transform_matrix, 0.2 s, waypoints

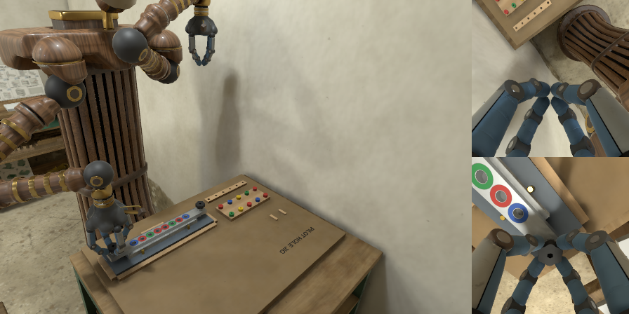R 421 -368 110, 0 1 -100, -13 -99 -1, 31, tips 0 -26 178, 25 0 178, -1 25 179, -26 0 178. L 288 252 622, 0 0 -100, 0 -100 0, 10, tips 0 14 179, 14 0 178, 0 -15 179, -14 0 178. Base. Camera 1169 -782 867, -49 74 -46, 82 57 4
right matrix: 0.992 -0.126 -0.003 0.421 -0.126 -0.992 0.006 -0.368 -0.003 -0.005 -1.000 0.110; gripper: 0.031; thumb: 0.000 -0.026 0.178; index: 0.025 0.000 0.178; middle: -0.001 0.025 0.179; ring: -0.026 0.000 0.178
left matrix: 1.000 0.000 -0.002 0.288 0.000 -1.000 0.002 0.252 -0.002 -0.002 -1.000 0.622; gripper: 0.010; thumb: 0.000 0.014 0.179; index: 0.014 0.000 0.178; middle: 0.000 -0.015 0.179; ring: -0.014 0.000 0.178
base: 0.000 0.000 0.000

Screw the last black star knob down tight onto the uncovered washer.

right matrix: 0.985 -0.170 -0.003 0.421 -0.170 -0.985 0.006 -0.367 -0.003 -0.005 -1.000 0.108; gripper: 0.016; thumb: -0.001 -0.013 0.172; index: 0.008 0.000 0.170; middle: 0.000 0.004 0.168; ring: -0.011 0.001 0.171
left matrix: 1.000 0.000 -0.002 0.289 0.000 -1.000 0.001 0.252 -0.002 -0.001 -1.000 0.622; index: 0.015 0.000 0.179; ring: -0.015 0.000 0.179
